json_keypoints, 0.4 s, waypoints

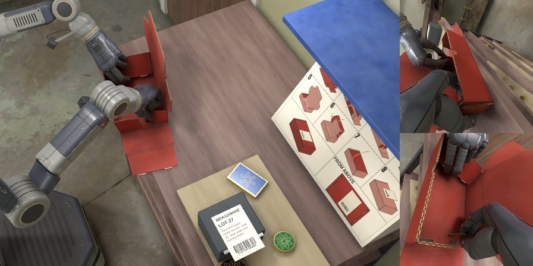R 532 -58 804, 24 -19 -95, 60 80 -1, 0, tips 15 42 122, 24 52 124, 6 55 124, -10 43 56, -22 42 51. L 518 132 790, 50 -1 -86, 6 100 2, 38, tips 14 -23 124, 24 -77 126, 7 -75 125, -10 -43 57, -21 -41 52. Base. Camera 320 -788 1878, 24 48 -84, 90 -44 0
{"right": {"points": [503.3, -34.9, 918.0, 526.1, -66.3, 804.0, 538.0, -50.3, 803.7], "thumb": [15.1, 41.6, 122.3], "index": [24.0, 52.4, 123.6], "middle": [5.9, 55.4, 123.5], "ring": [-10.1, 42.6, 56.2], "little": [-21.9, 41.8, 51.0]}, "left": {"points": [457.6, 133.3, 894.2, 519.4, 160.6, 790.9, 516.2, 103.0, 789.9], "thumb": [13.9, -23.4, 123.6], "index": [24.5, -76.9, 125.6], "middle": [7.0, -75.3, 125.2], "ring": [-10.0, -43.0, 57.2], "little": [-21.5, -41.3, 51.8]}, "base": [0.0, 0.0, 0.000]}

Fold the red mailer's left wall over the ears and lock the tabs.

{"right": {"points": [504.4, -36.4, 915.6, 526.4, -68.3, 801.5, 538.7, -52.1, 801.2], "thumb": [18.2, 66.6, 109.3], "index": [20.4, 41.4, 117.7], "middle": [5.1, 42.4, 116.7], "ring": [-10.3, 42.8, 56.1], "little": [-21.5, 41.9, 51.0]}, "left": {"points": [457.8, 136.2, 895.1, 518.9, 153.1, 791.2, 516.7, 113.0, 791.2], "thumb": [20.5, -50.5, 114.5], "index": [21.1, -57.0, 120.6], "middle": [6.3, -58.2, 119.1], "ring": [-10.1, -42.9, 57.4], "little": [-21.0, -41.3, 51.6]}, "base": [0.1, 0.0, 0.000]}
